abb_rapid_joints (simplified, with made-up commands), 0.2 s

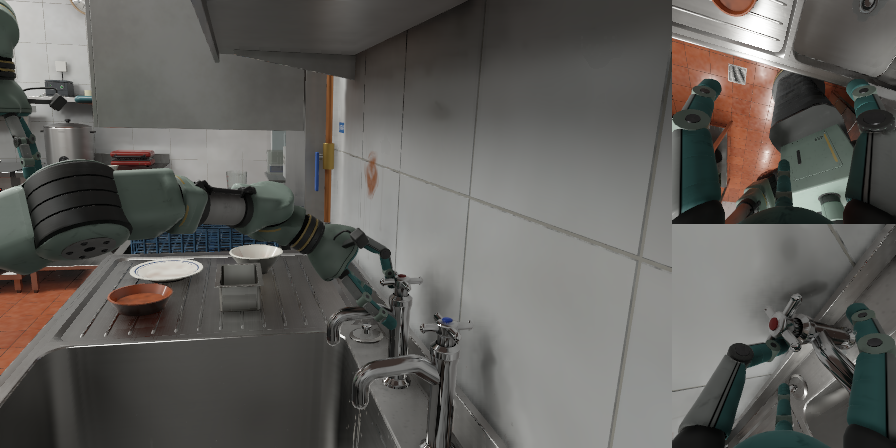R joints -53 133 33 63 -125 54 59, 682 -640 1065, 60 -60 -53, -38 38 -85, 94, tips 0 -2 144, 71 41 147, -71 41 147. L joints 139 2 -92 68 -94 136 -68, 379 -43 1231, 0 0 -100, 0 -100 0, 142, tips 0 82 147, 71 -41 147, -71 -41 147. Torso joints 266. Camera -29 -1002 1335, 81 54 -21, 56 -83 2
T_ROB_R: MoveAbsJ [-53.1,133.0,33.4,62.5,-125.1,53.9,58.7], v10, fine, tool0;
T_ROB_R: g_MoveTo 94.4;
T_ROB_R: Set_thumb [0.0,-2.3,143.6];
T_ROB_R: Set_index [70.7,40.8,146.7];
T_ROB_R: Set_middle [-70.7,40.8,146.7];
T_ROB_L: MoveAbsJ [139.2,1.9,-92.1,67.9,-93.7,135.6,-68.3], v10, fine, tool0;
T_ROB_L: g_MoveTo 142.1;
T_ROB_L: Set_thumb [0.0,82.0,146.6];
T_ROB_L: Set_index [71.1,-41.0,146.5];
T_ROB_L: Set_middle [-71.1,-41.0,146.5];
Set_torso [266.2];

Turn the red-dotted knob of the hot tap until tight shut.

T_ROB_R: MoveAbsJ [-53.1,133.1,33.5,62.1,-124.8,53.9,58.2], v20, fine, tool0;
T_ROB_R: g_MoveTo 99.7;
T_ROB_R: Set_thumb [0.0,-58.2,145.6];
T_ROB_R: Set_index [46.7,26.8,146.7];
T_ROB_R: Set_middle [-46.7,26.8,146.7];
T_ROB_L: MoveAbsJ [139.2,1.7,-92.2,67.5,-93.8,135.7,-68.6], v10, fine, tool0;
